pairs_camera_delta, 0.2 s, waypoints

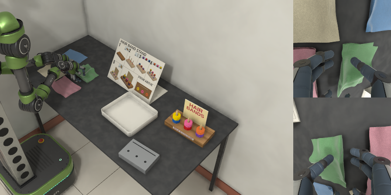R -464 -146 2175, 26 48 84, -63 74 -22, 36, tips 0 -27 146, 12 26 147, -12 26 146. L -554 -203 2236, 26 48 84, 63 -74 23, 36, tips 0 27 145, 12 -26 146, -12 -26 146. Base. Camera 2214, 0 -73 -69

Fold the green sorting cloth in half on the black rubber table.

R: position x=+4 y=-17 z=-9 rotation rx=-3.5 ry=-2.4 rz=+2.6 grip=+7 thumb thumb_x=+0 thumb_y=-3 thumb_z=+0 index index_x=+0 index_y=+3 index_z=+0 middle middle_x=+0 middle_y=+4 middle_z=+0 | L: position x=+5 y=-17 z=-9 rotation rx=-3.5 ry=-2.1 rz=+2.2 grip=+6 thumb thumb_x=+0 thumb_y=+3 thumb_z=+0 index index_x=+0 index_y=-4 index_z=+0 middle middle_x=+0 middle_y=-4 middle_z=+0 | base forward=+0 left=+0 turn_left=+0.0
